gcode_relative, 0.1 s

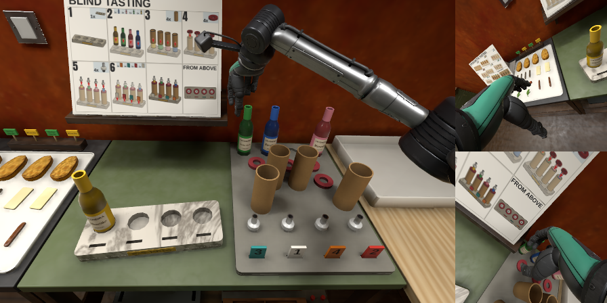R 609 -257 270, 0 2 -100, 97 -25 -1, 44, tips 15 17 124, 23 76 126, 7 76 125, -10 40 66, -21 39 60. L 431 369 242, 0 0 -100, -100 0 0, 96, tips 15 12 123, 21 -106 124, 4 -106 125, -13 -107 122, -28 -104 102. Base. Head -22 33. Camera 125 -33 537, 72 -31 -62, -37 -93 4

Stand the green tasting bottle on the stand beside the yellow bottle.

T1 G91 G1 X17.0 Y-17.0 Z-5.4 A-0.1 B-0.2 C-0.2 S44.0
